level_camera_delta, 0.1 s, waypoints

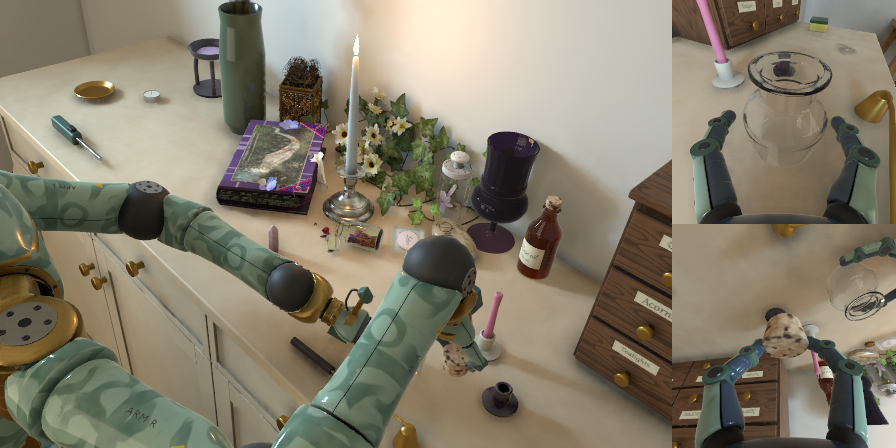R 166 549 485, 30 93 23, -60 0 80, 28, tips 0 -19 96, 0 20 96. L 119 653 577, 88 31 -37, -39 0 -92, 76, tips 0 44 96, 0 -44 97. Camera 1486, 3 61 80, 100 -5 0

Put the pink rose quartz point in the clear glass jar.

R500500500499500500487t500531481i500458469 L458447521500501500501t500501500i500500500
